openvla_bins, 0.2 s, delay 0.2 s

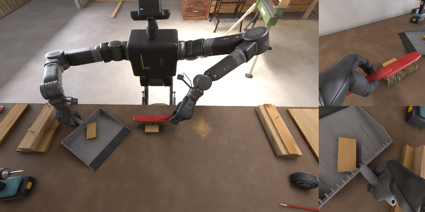R -431 73 804, 19 19 96, -29 95 -13, 0, tips 15 41 122, 23 55 123, 6 49 120, -10 44 55, -22 42 51. L 66 57 754, -49 49 72, 21 -74 64, 17, tips 16 -34 123, 23 -67 125, 6 -64 125, -10 -43 56, -22 -42 51. Camera 694, -3 -62 -78

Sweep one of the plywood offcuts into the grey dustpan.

128 128 128 128 128 128 0 128 128 128 128 128 128 128 128 128 128 128 128 128 128 128 128 138 120 128 110 105 4 128 128 128 128 128 128 128 128 128 128 128 128 128 128 128
